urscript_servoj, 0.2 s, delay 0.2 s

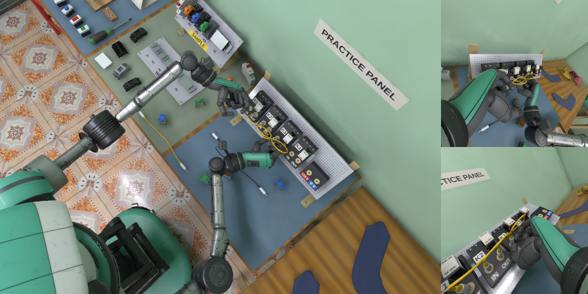R joints 71 11 -79 65 -31 -77 165, 747 -68 131, 96 17 -20, 23 -92 33, 0, tips 16 35 106, 19 54 108, 7 45 62, -10 44 56, -22 42 51. L joints 77 13 -23 47 80 -81 25, 672 54 217, -37 -80 -48, -93 29 24, 11, tips 17 -28 106, 18 -66 108, 6 -43 74, -10 -40 66, -22 -39 59. Torso joints 217. Base. Camera 382 -212 1125, 19 23 -95, 77 -64 0
servoj([1.2335, 0.1993, -1.3731, 1.1300, -0.5448, -1.3489, 2.8841]) # right
rq_move(255) # right
set_thumb([0.016, 0.035, 0.106]) # right
set_index([0.019, 0.054, 0.108]) # right
set_middle([0.007, 0.045, 0.062]) # right
set_ring([-0.010, 0.044, 0.056]) # right
set_little([-0.022, 0.042, 0.051]) # right
servoj([1.3511, 0.2316, -0.4081, 0.8201, 1.3905, -1.4111, 0.4319]) # left
rq_move(225) # left
set_thumb([0.017, -0.028, 0.106]) # left
set_index([0.018, -0.066, 0.108]) # left
set_middle([0.006, -0.043, 0.074]) # left
set_ring([-0.010, -0.040, 0.066]) # left
set_little([-0.022, -0.039, 0.059]) # left
set_torso([0.217])
set_base([0.000, 0.000, 0.0000])

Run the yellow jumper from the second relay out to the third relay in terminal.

servoj([1.2366, 0.1941, -1.3715, 1.1230, -0.5448, -1.3451, 2.8841]) # right
rq_move(244) # right
set_thumb([0.016, 0.032, 0.106]) # right
set_index([0.018, 0.058, 0.108]) # right
set_middle([0.007, 0.045, 0.063]) # right
set_ring([-0.010, 0.043, 0.056]) # right
set_little([-0.022, 0.042, 0.052]) # right
set_thumb([0.017, -0.029, 0.106]) # left
set_ring([-0.010, -0.040, 0.065]) # left
set_little([-0.022, -0.039, 0.060]) # left
set_base([0.000, 0.000, -0.0001])
